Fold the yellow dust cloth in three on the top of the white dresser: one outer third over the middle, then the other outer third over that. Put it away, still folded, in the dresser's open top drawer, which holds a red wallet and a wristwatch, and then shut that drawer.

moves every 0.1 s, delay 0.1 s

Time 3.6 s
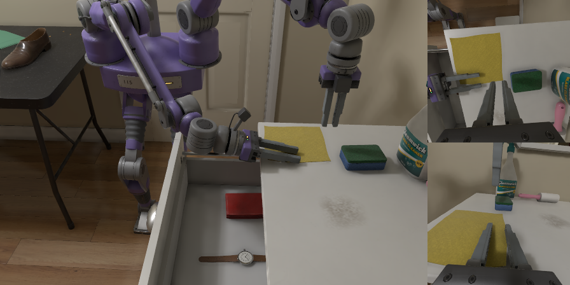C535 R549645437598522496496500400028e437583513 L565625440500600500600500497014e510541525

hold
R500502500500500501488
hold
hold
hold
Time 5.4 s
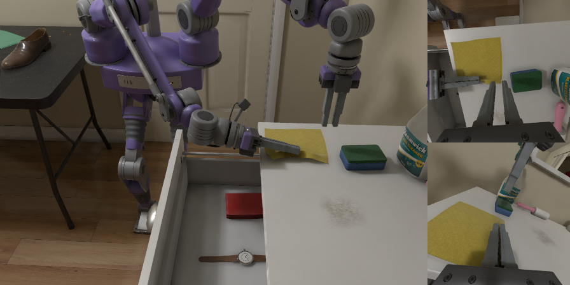C535 R549641438597521488497461408002e437576515 L565625440500600500600500497014e510541525

hold
R500500500
hold
R500499502491500500500 L500501501
R500498505475500501500 L500503503
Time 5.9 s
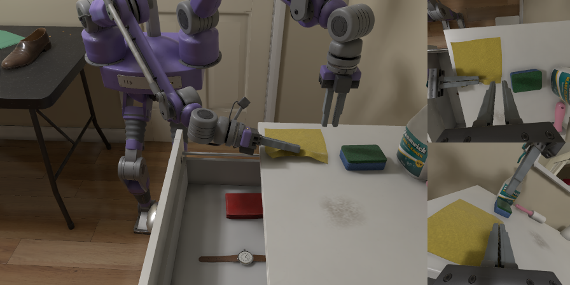C535 R549641438597520487497458410002e437575516 L565625440500600500600500497014e510541525

R500496507464500501500 L500504504
R500496508461500501500 L500504504
R500497507462499502500 L501504504
R500498507462499504500 L501504504
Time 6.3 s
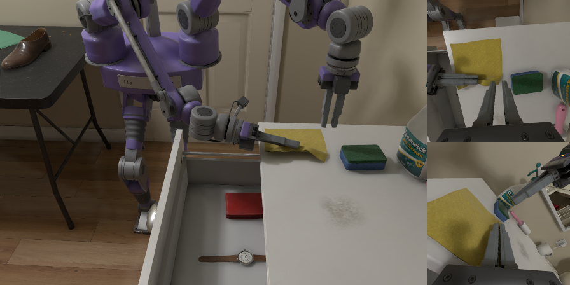C535 R549640441597513478498418442002e438572517 L566626442500600500600500497014e510540526

R501499508462498506500 L500504504
R501500509462498507500 L500504504
R500501508462497507500 L500503504
R500501507462496507500 L500503504
